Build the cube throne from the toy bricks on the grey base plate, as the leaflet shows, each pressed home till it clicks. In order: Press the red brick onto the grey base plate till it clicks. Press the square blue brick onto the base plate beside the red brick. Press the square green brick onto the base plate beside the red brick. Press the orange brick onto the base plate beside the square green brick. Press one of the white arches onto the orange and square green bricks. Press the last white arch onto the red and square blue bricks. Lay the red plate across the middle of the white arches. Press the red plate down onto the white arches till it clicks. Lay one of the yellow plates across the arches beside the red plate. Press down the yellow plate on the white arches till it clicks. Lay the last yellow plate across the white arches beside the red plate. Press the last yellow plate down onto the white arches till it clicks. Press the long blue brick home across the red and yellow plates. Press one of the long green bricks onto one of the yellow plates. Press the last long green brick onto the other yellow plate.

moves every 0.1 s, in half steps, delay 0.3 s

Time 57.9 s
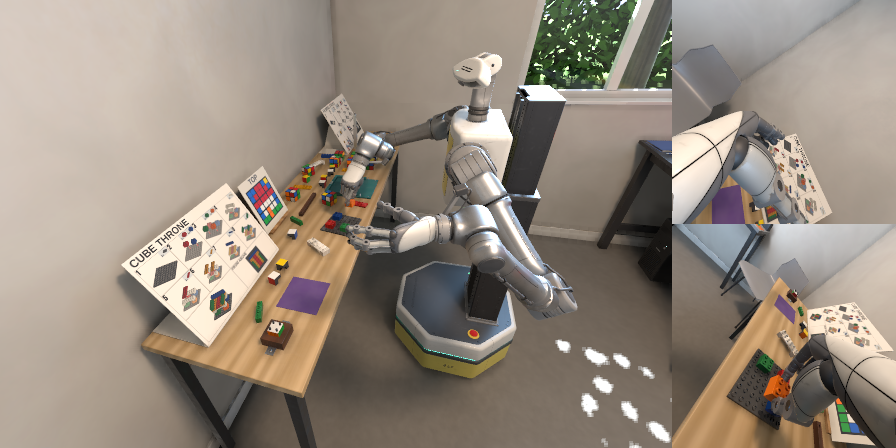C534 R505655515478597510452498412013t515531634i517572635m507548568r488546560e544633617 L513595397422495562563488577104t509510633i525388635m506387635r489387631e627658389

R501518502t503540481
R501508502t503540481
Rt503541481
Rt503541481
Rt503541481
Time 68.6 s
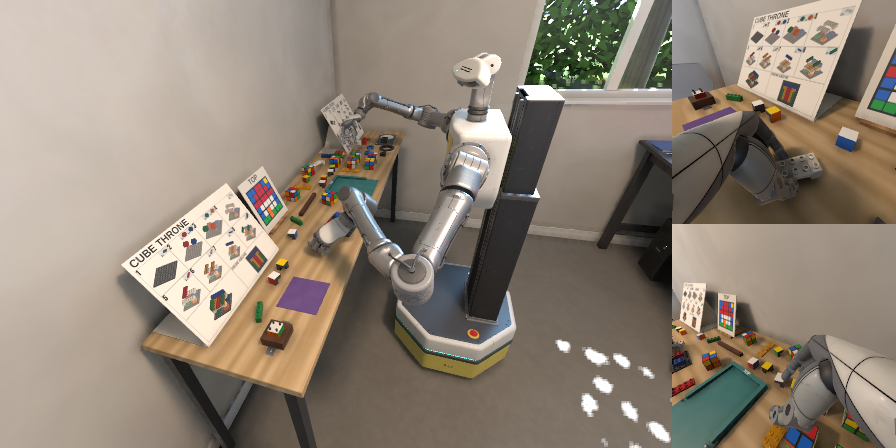C534 R510637642504579438400500495025t514522634i516579635m507547580r489543571e618622670 L474671472463585538573501569017t514474634i517430636m507453580r489457571e540638389

L502496501t505457481m500500497r500500497
L502484501t505457481m500500497r500500497
L502466499t505458481m500500497r500499497
L504438501500504500500t505458481m500500497r500499497e485474500
L508416509500510500500t505458481m500500497r500499497e480462498
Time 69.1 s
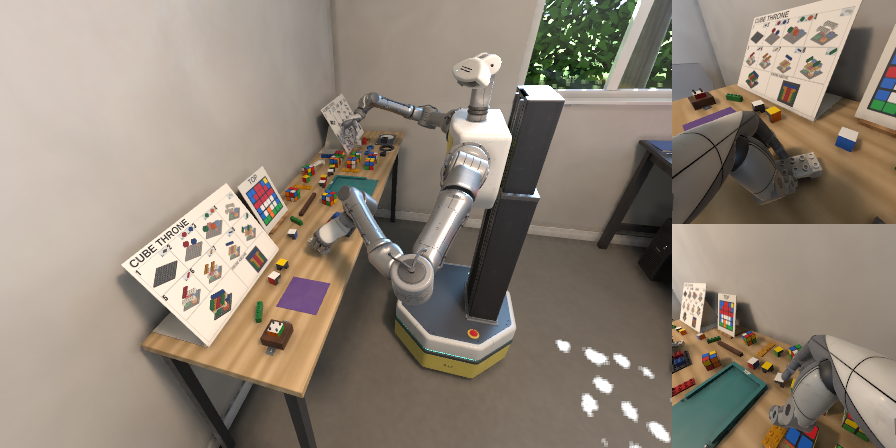C534 R510637642504579438400500495025t514522634i516579635m507547580r489543571e618622670 L474671472463585538573501569014t515472634i517431635m507453575r489457566e540638389

L517420520500522500500t505458481i508542477m500500497r500499497e486456492
L526442531500534500500t505458481m500500497e498460487
L530464534500540500500t505458481m500499498r500499499e509472484
L529480536502540501500t505458481r500499499
L531492536502540501500t505458481m500499499
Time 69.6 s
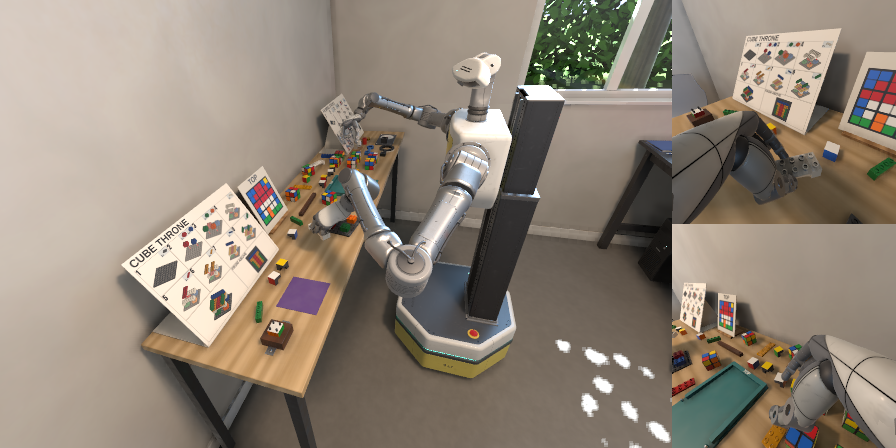C534 R510637642504579438400501495025t514522634i516579635m507547580r489543571e618622670 L477654475468585542580501560013t515471634i517431635m507453570r489455561e537630388

L531498536502540501500t505459481
L531500536502542499500t505459481
L529500538501542498500t505459481
L529500538500540500500t505459482i509543477
L529500538502540501500t504459482
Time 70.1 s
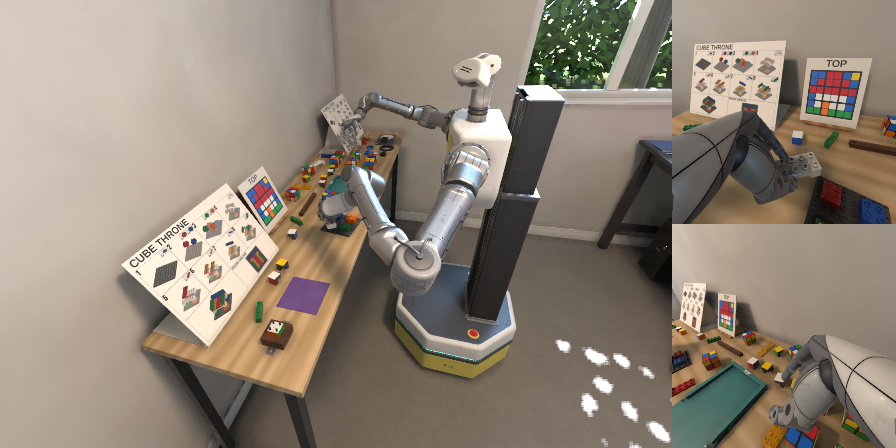C534 R510637642504579438400500495025t514522634i516579635m507547580r489543571e618622670 L485650485484585551596501527014t515471634i516430635m507452568r489454560e539624384

L529500538502540499500t504459482
L531502538502540499500t504459482
L531508538502540501500t504459482
L529514538502540501500t504459482
L527532535501536498500t504459482
